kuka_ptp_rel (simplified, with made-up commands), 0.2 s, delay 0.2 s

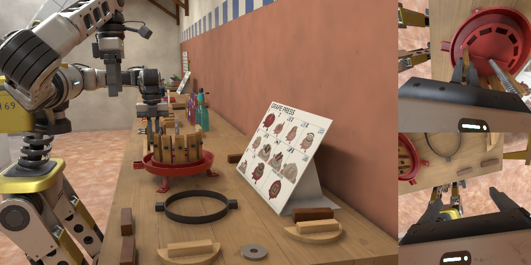R joints 127 71 -82 127 -51 115 -114, 260 -270 372, 0 0 -100, 0 -100 0, 110. L joints 87 32 -86 119 -91 93 -3, 346 77 169, 0 0 -100, 100 0 0, 11. Torso joints 401. Base. Camera 349 -1135 445, 13 97 -22, 99 -14 -3

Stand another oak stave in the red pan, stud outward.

L: PTP_REL {A1 0.00, A2 -0.05, A3 -0.02, A4 -0.03, A5 -0.01, A6 0.02, A7 0.02}
L: GRIP(26.0)
